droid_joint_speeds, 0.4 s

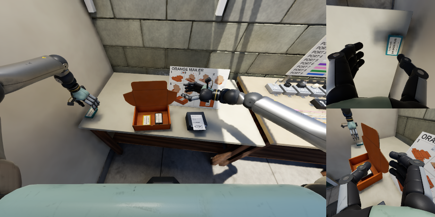R joints 47 65 -62 107 -18 19 151, 600 -133 1056, 43 87 -25, 90 -44 3, 43, tips 0 -32 145, 23 28 147, 0 28 147, -23 28 147. L joints 99 48 -123 58 -70 20 4, 603 503 923, 0 -2 -100, 13 99 -2, 81, tips 0 50 145, 23 -48 147, 0 -49 147, -23 -49 147. Torso joints 774. Base. Head 0 52. Camera 130 1 1494, 62 0 -79, 0 -100 0

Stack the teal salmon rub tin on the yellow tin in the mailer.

[-0.01, 0.00, 0.00, 0.00, 0.01, 0.00, -0.01, 0.75, 0.000, 0.003, 0.000, 0.000, 0.001, 0.000, 0.000, 0.000, 0.000, 0.000, 0.001, 0.000, -0.29, -0.26, -0.22, -0.76, 0.19, 0.41, -0.32, 0.35, 0.000, 0.000, 0.000, 0.000, 0.000, 0.000, 0.000, 0.000, 0.000, 0.000, 0.000, 0.000, 0.005, 0.000, 0.000, 0.000, 0.00, 0.00]
